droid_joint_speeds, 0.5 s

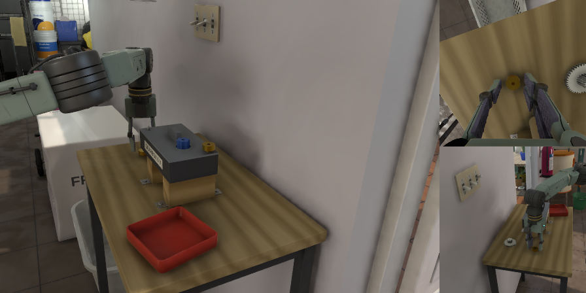R joints 43 107 -94 93 -73 86 -9, 764 38 813, 0 0 -100, 85 -53 0, 44. Torso joints 555. Camera 263 -825 1214, 63 67 -38, 74 -67 3

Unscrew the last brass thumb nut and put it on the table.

[0.08, 0.14, 0.26, -0.14, 0.13, 0.29, 1.20, 0.64, 0.002]
